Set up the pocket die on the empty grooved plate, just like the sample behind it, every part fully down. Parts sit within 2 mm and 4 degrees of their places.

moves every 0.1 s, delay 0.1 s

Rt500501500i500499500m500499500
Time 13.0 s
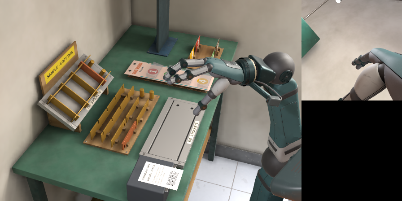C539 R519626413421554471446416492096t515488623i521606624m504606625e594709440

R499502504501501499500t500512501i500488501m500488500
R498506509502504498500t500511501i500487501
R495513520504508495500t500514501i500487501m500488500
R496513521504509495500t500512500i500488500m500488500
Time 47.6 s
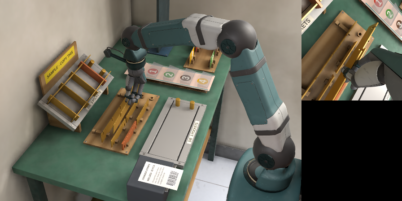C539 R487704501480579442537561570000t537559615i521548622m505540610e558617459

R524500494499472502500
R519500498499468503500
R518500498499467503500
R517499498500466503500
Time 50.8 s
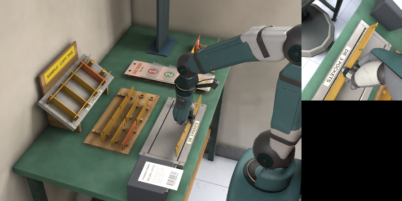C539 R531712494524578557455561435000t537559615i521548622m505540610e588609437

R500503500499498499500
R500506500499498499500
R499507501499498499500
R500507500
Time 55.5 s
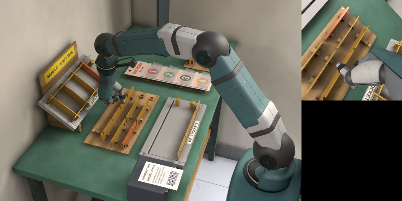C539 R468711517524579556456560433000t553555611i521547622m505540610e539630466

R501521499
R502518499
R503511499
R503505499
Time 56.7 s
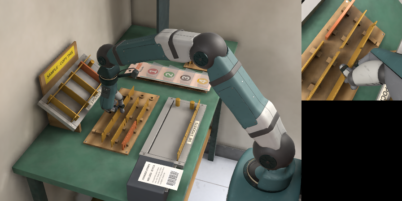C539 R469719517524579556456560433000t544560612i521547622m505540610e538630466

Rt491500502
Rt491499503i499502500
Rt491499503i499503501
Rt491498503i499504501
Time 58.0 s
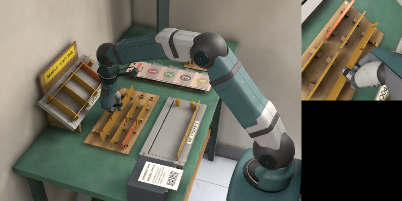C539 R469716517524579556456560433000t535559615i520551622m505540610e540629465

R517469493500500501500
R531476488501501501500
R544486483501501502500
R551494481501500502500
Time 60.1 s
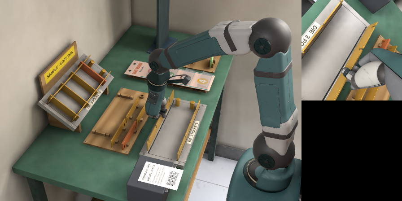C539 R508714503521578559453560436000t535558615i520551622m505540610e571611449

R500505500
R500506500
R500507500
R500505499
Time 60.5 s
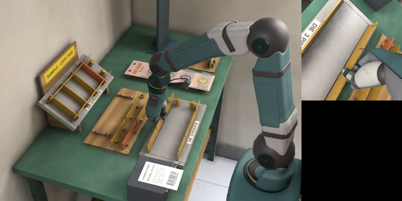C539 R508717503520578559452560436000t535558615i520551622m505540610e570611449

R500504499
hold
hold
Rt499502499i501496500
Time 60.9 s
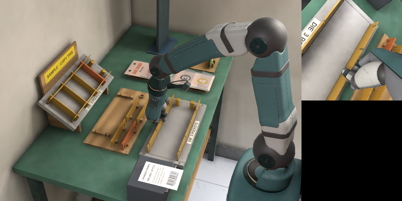C539 R508718503520578559452560436000t535558616i520551622m505540610e569612450

Rt500502499
hold
hold
Rt498502499
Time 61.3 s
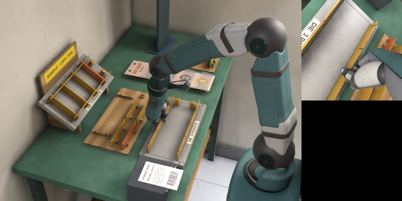C539 R508719503520578559452560436000t538557615i521550623m505540610e569612450

Rt499501499
hold
hold
hold
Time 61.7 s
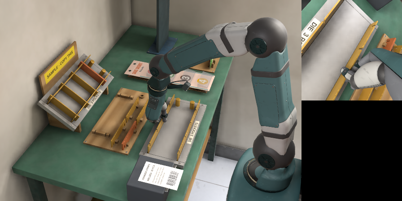C539 R508719503520578559452560436000t539557615i521549623m505540610e569612450

R499499500t507502497
R499496501t506502498
R499490501i500497500
R498484500500500500500t504501499i500498500
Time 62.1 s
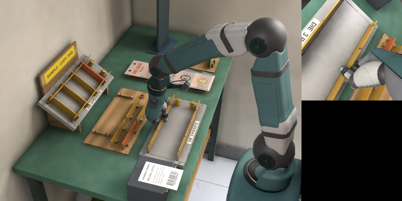C539 R508718503520578559452560436000t543558613i521548622m505540610e569612450

R493480498t504500499
R484480495499500500500t504500498
R469486491498500499500t504500498
R456492487498499498500t504500498
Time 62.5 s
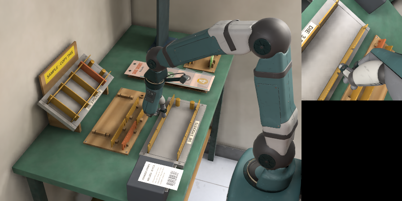C539 R505710502520578559452560436000t548559612i521546622m505540610e571611448

R449498485498499498500
R447500484498499498500t503500499
R448503484
R453506485499499499500
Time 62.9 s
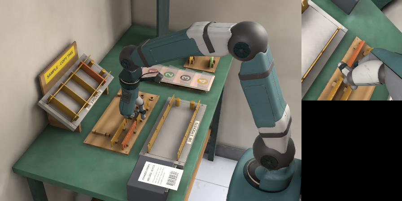C539 R482708495522580556455559433000t552559610i521546622m505540610e553618453

R467507489
R481506494500500500500
R493503498
hold
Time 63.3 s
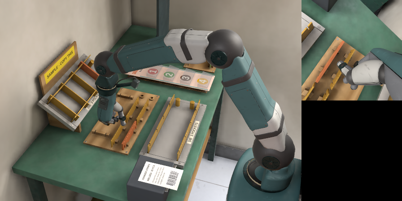C539 R470711491523580555456559432000t553559609i521546622m505540610e545622454

hold
hold
hold
R500507500
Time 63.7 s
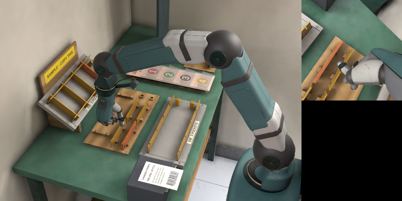C539 R469711491523580555456559432000t553559610i521546622m505540610e545622454

R501514500
R501519500
R502519500
R503514499
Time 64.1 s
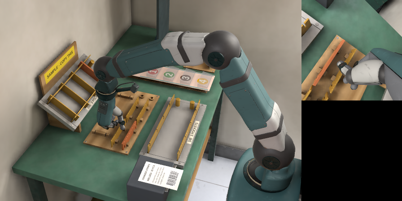C539 R470716491523580555456559432000t553559610i521546622m505540610e544623454

R503508499
hold
hold
Ri500499500
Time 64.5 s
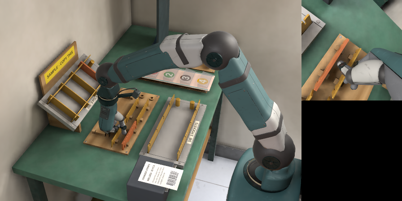C539 R471720491523580555456559432000t553559610i521546622m505540610e543623454

hold
Rt495500502i500501500
Rt494501502i500503501
Rt494501502
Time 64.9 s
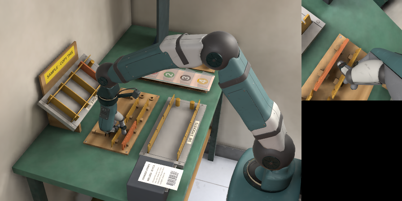C539 R471720491523580555456559432000t553559610i521545622m505540610e543623454

Rt494501502
Rt494501501i500503500
Rt494501501i500503500
Rt493500501i500502500
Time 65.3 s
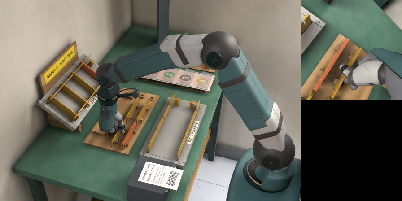C539 R471720491523580555456559432000t544560613i521548623m505540610e543623454

Rt494500501i500499499
Rt494499502i499497499
Rt494499502i499496498
Rt493498503i499496498
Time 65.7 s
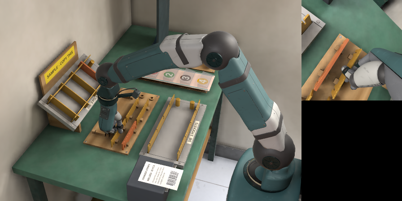C539 R471720491523580555456559432000t538559614i521549622m505540610e543623454

Rt493498502
Rt493498502
hold
R500498500
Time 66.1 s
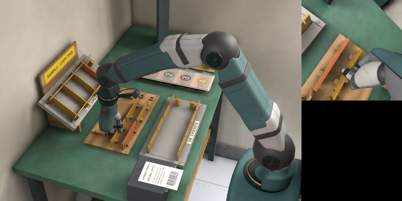C539 R471720491523580555456559432000t536558615i520548622m505540610e543623454

R500496500
R500489500
R501480499
R508473496500505500500
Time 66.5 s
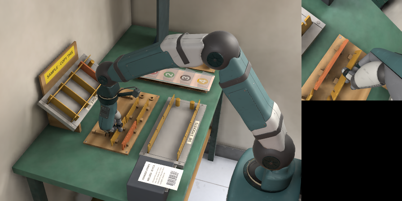C539 R471718491523580555456559432000t536558615i520548622m505540610e544623454

R517472492499511500500
R524479489498519499500
R528489487497528499500
R529496487497535499500
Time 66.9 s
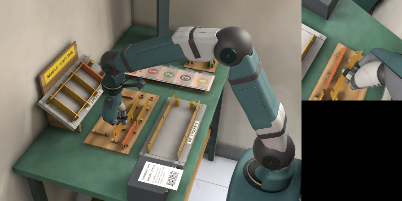C539 R477708487531581550446558439000t536558615i520547621m505540610e552618451

R529499487497538499500
R529500487497538498500
R528500486497538498500
R528500485498538498500
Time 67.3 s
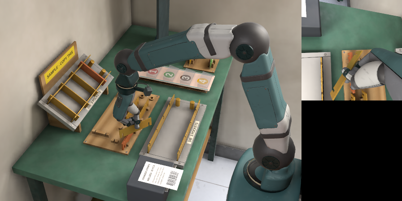C539 R492707480554582519421557478000t536558615i520547621m505540610e563613448

R528500485498538498500
R528500484498537498500
R528500483499537498500
R528501483499530499500
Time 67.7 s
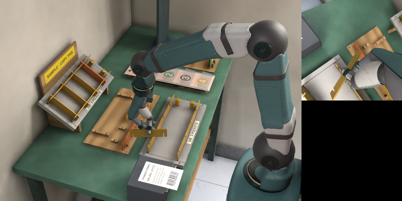C539 R503707473558581489421559515000t536558615i520547621m505540610e570611445

R527503484499521499500
R522504487499512499500
R514503491
R506502496
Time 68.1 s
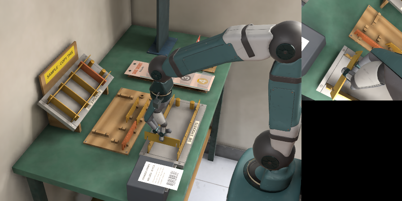C539 R514708466552580470431560540000t536558615i520547621m505540610e581609440

R502500499
hold
R500500500
hold
R499501500500499501500
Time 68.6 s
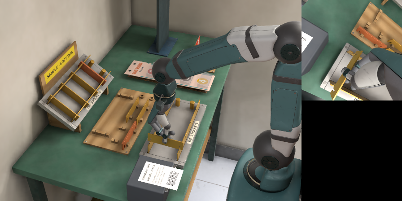C539 R516709465552580469431560540000t536558615i520547621m505540610e582609440

R499501500501498502500
R499503500501496502500
R498504501501495502500
R498506501501496502500
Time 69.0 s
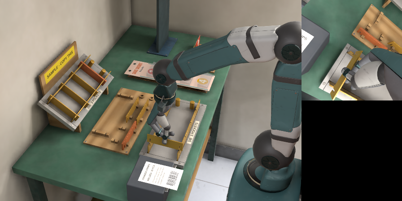C539 R515710465551582473428558538000t536558615i520547621m505540610e582609440

R499508500
R500509500
R500509500
R500508500
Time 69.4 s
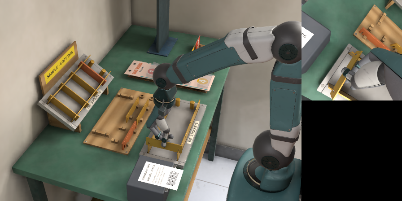C539 R515713465551582474427557537000t536558615i520547621m505540610e581609440

R500508500
R500509500
R500509500
R500507500
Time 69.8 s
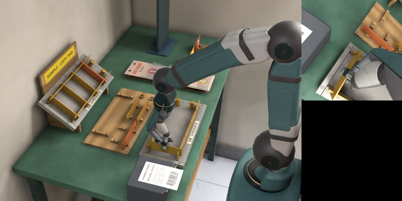C539 R515718465551582474427557537000t536558615i520547621m505540610e579609441

R500506500
hold
hold
Rt497503498i501501500
Rt500503498i501502501
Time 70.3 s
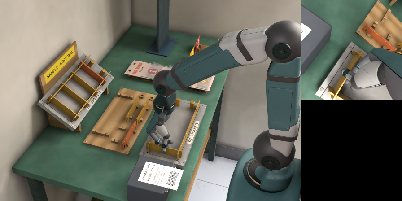C539 R515719465551582474426557537000t536557616i520546621m505540610e578609442

Ri501503501
Rt500502499i501503501
hold
R500501500t500502499i501503501
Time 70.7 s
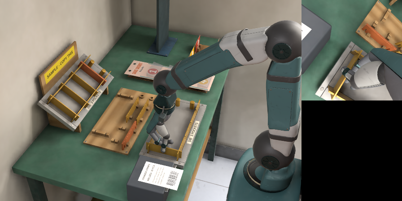C539 R515719465551582474426557537000t539558614i521547621m505540610e578609441

hold
Rt500502499
hold
hold
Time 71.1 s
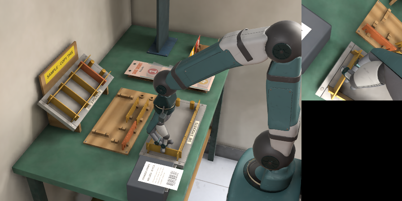C539 R515719465551582474426557537000t540559614i521548621m505540610e578609441

R500499500t507502497i499498500
R500496501i499497500
R500489501i498495499
R500482503500499500500t505501498i499497499
R495479510500494500500t505501498i500500499
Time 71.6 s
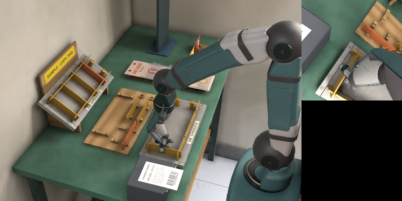C539 R515717465551582474426557537000t546560611i520546621m505540610e579609441

R488481521501487500500i501502500
R480488533501476500500t504501498
R475494542502467500500
R473498545503461500500
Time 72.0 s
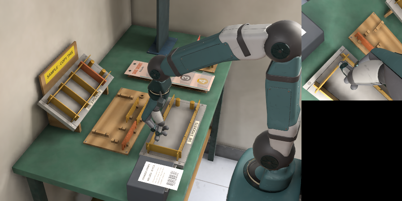C539 R509709476555583490419556517000t552561609i520547621m505540610e573610445

R472499545503459500500
R473500544503458500500
R473500543503458500500
R473500543504457500500
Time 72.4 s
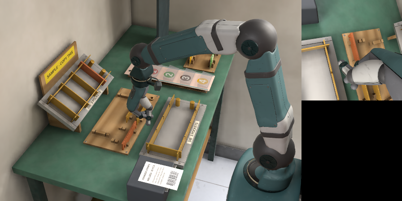C539 R498709494553582521421557477000t553562608i520547621m505540610e562614452

R473500542504459500500
R474502541503464500500
R477505538503472500500
R484506528502483500500
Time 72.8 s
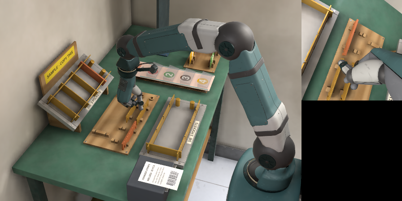C539 R484709515529580553450560438000t553562608i520547621m505540610e549622463

R490505518
R496502508
R499501503
hold
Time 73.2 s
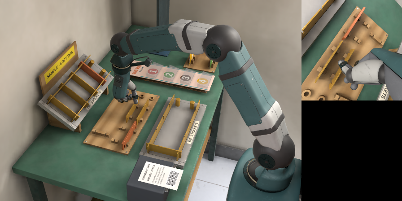C539 R480711522524579556456561434000t553562608i520547621m505540610e547624465

R500500500500499500500
hold
hold
R501507499
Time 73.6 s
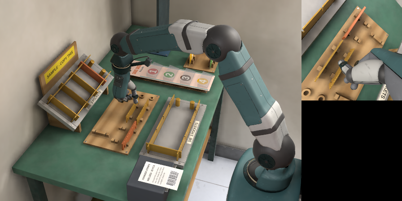C539 R480711522523579557457561433000t553562608i520547621m505540610e547625465

R501515499
R501519499
R501519499
R502515499
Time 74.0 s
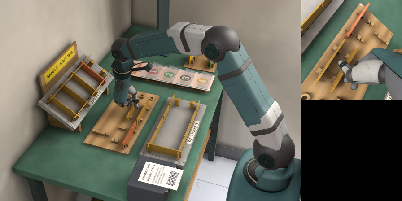C539 R480717521524579557457561433000t553562608i520547621m505540610e546625466

R503508499
R503503499
hold
hold
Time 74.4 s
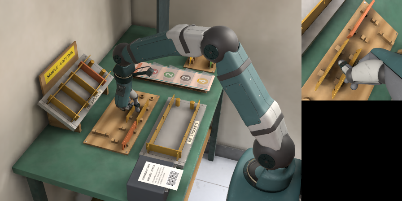C539 R481720521524579557457561433000t553562608i520547621m505540610e545626466

Rt494499503
hold
Rt494499503
Rt494499502
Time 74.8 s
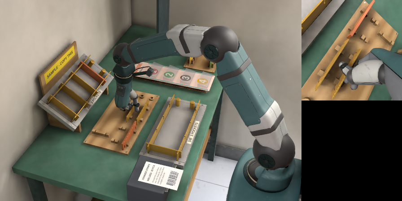C539 R481720521523579557457561433000t548561611i520547621m505540610e545626466

Rt494499502
Rt494499502
Rt494500501
Rt494500501
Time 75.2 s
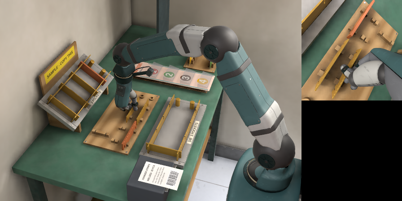C539 R481720521523579557457561433000t541560613i520547621m505540610e545626466

Rt494500502i500501501
Rt494499502i501501501
Rt494499502i501502501
Rt493498502
R500500500
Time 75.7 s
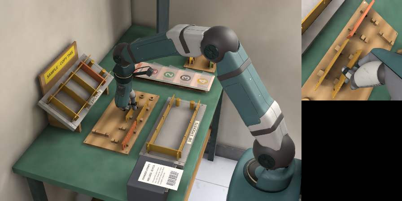C539 R481720521523579557457561433000t538559614i521548622m505540610e545626466

R500498500
R500494500
R501485500500501500500
R502477498500502500500
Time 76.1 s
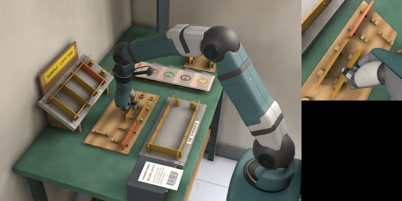C539 R481719521523579557457561433000t537559614i521548622m505540610e546625466

R509473491499506500500
R516474484499511500500
R522482480498521500500
R525491479497531500500
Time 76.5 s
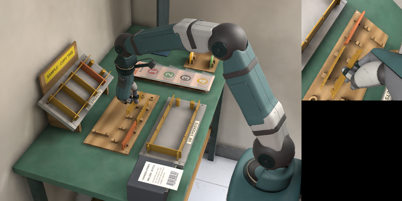C539 R485709518528580554451560437000t537559614i521548622m505540610e551621462

R526498479496536499500
R526500478496538499500
R526500478497539499500
R526500477497539499500
